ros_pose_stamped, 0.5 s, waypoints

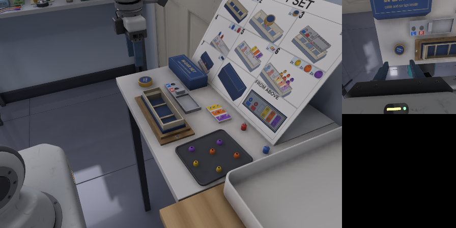R 425 307 95, -1 0 -100, -5 -100 0, 58. Camera 225 -323 417, 34 69 -64, 89 -46 -2
pose: {position: {x: 0.4248, y: 0.3071, z: 0.0949}, orientation: {x: 1.000, y: -0.026, z: -0.004, w: 0.001}}
gripper: {position: 0.0584}

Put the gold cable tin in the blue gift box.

pose: {position: {x: 0.4475, y: 0.3008, z: 0.0330}, orientation: {x: 0.999, y: -0.033, z: 0.000, w: 0.002}}
